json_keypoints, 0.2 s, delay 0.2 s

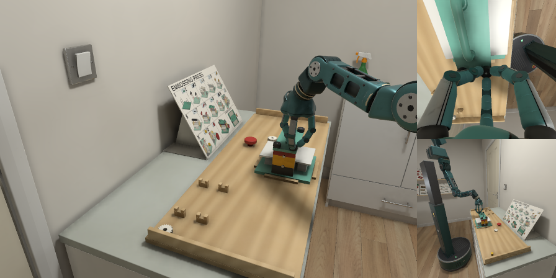R 199 -450 142, -1 0 -100, -39 92 0, 15, tips 0 -16 153, 14 8 153, -14 8 153. Base. Camera 569 315 528, -13 -90 -42, -99 14 -1
{"arm": {"points": [199.9, -449.7, 262.1, 206.3, -466.0, 142.0, 192.3, -433.5, 142.1], "thumb": [0.0, -15.7, 152.7], "index": [14.1, 8.2, 152.7], "middle": [-13.7, 7.9, 152.6]}, "base": [0.0, 0.0, 0.000]}

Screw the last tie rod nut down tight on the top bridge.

{"arm": {"points": [200.4, -449.7, 266.1, 207.5, -465.7, 146.1, 192.8, -434.0, 146.1], "thumb": [0.0, -15.8, 151.7], "index": [13.6, 8.0, 152.6], "middle": [-13.6, 7.9, 151.6]}}
